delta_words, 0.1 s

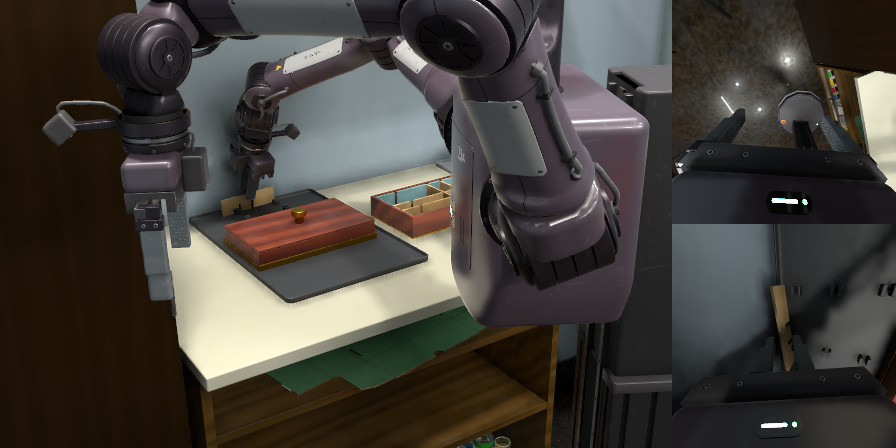R -218 627 1711, -23 91 34, 52 40 -75, 25. L -179 352 761, 0 100 0, -2 0 100, 110. Base. Camera 682, -1 39 92, 100 4 0

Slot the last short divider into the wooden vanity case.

R down 14 away 1 L right 0 tipaway 0 B500500500
